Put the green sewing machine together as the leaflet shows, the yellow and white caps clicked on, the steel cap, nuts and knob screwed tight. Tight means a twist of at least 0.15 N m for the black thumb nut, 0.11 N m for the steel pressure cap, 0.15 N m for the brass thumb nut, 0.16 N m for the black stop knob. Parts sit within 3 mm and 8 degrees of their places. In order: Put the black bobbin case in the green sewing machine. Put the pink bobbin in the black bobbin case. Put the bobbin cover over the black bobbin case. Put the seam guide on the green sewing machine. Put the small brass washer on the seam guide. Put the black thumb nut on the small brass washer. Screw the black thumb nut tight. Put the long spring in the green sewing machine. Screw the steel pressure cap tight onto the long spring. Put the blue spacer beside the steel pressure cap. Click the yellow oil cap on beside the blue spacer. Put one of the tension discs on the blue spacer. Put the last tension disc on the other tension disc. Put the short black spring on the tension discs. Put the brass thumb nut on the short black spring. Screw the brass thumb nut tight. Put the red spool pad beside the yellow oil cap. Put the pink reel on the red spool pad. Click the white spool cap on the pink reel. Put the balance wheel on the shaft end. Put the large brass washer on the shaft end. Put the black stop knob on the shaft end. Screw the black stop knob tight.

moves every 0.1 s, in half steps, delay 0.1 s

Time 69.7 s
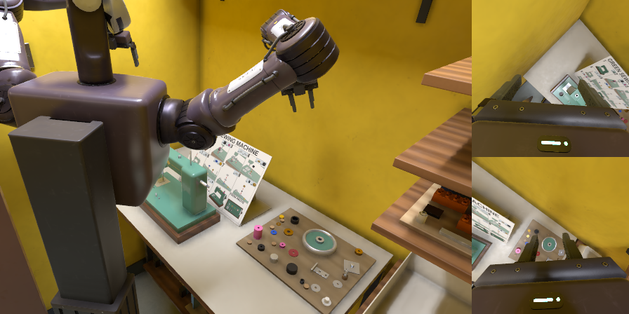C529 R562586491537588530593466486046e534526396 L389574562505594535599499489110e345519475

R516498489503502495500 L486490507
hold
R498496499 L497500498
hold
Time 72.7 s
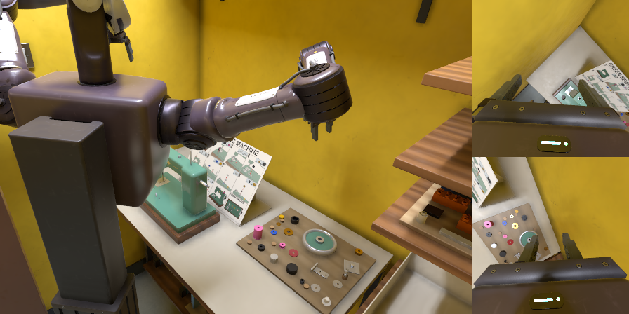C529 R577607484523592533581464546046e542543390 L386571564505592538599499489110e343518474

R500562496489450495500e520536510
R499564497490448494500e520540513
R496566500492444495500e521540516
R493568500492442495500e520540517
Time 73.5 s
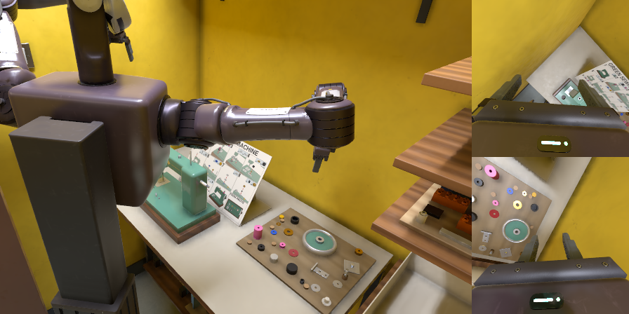C529 R577637485503595530514470594046e550560395 L386571564505592538599499489110e343519474

R478566505496434491500e514536530
R478564505496432491500e513534532
R478562505496430491500e513532532
R478560505498430489500e511528535
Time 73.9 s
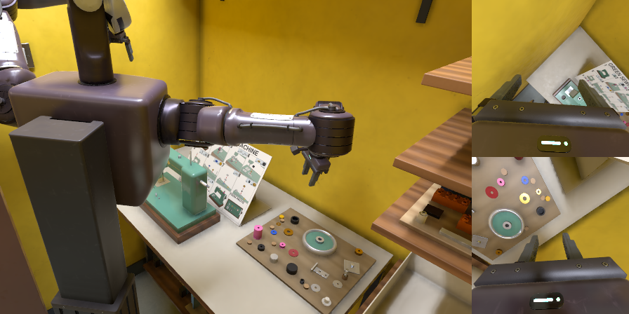C529 R573653487496597526464475590046e553567400 L386571564505592538599499489110e343518474

R478558505498430489500e511524535
R479554503498432489500e510522537
R480550502499432490500e508520536
R482544503499432490500e505518537
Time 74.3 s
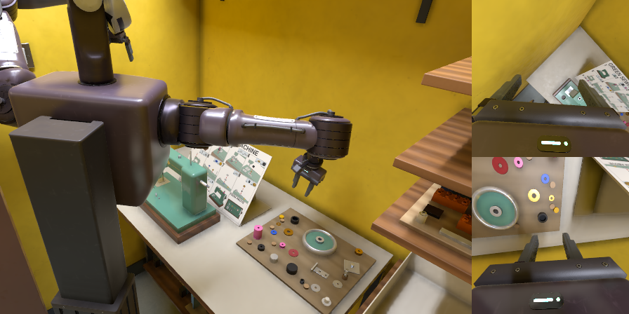C529 R568668488491598519418482554046e555573409 L386571564505592538599499489110e343518474

R485542502499434490500
R487538501498436489500
R491534499498438489500
R493530500498440492500
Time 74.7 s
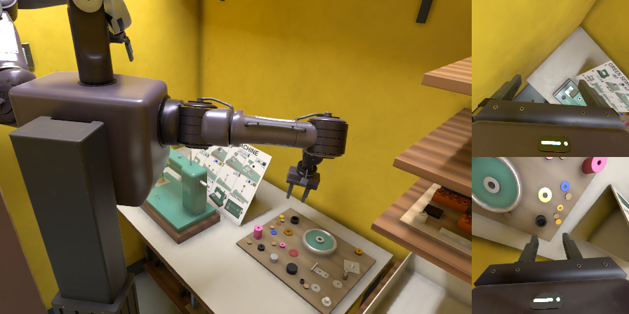C529 R565676489490599513402488513046e556576414 L386571564505592538599499489110e343519474

R496526500498442492500e502508534
R498522499498446492500e499502535 Le501498506
R502518501498450492500e501502532
R503514502498452492500e502502530
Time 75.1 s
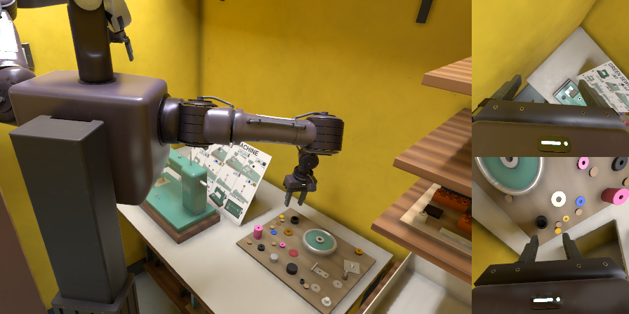C529 R565684489492599507407495465046e556577422 L386571564505592538599499489110e342518474

R504514498496456491500e499500528
R506510499497460493500e498498525
R505508496496464495500e498500525
R506506499499470494500e500500522
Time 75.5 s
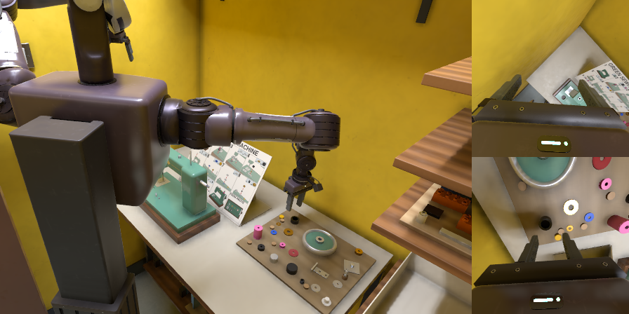C529 R566687490496600503421498439046e556577426 L386571564505592538599499489110e343518474

R506504499499474494500
R504502498498478496500
R501502498498484496500
R501500498499488497500
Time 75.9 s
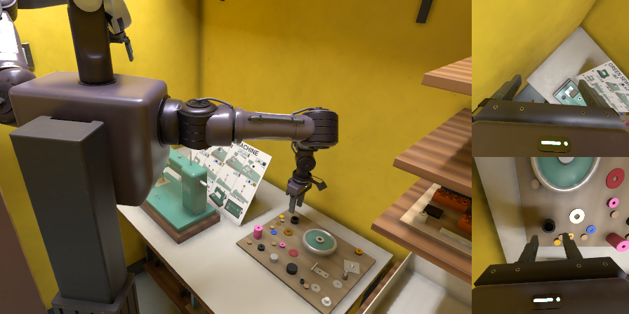C529 R568688490499600501435500424046e555577428 L386571564505592538599499489110e343518474

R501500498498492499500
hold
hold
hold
